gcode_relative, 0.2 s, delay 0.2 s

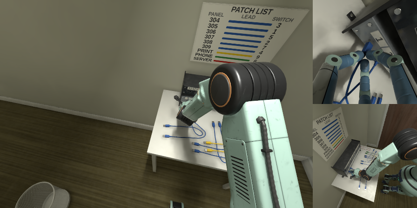R 596 143 85, 76 -8 -64, 19 -92 34, 6, tips 0 -11 146, 10 5 146, -10 6 146. Base. Camera 47 226 758, 61 13 -79, 21 -98 0

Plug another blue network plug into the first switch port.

G91 G1 X9.3 Y-0.1 Z0.9 A0.0 B0.0 C0.0 S0.0
M100 (thumb) 0.0 4.9 -2.5
M100 (index) -6.0 -3.0 -3.2
M100 (middle) 6.1 -3.2 -3.1
